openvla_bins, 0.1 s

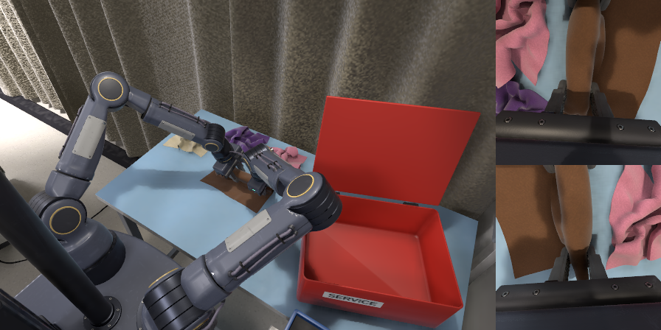R 61 81 1097, 14 45 88, 53 -78 32, 24. L -34 35 1145, 32 53 78, -53 79 -32, 33. Base. Camera 868, 0 -70 -72

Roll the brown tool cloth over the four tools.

128 128 127 137 131 124 56 128 128 127 136 131 125 77 128 128 128
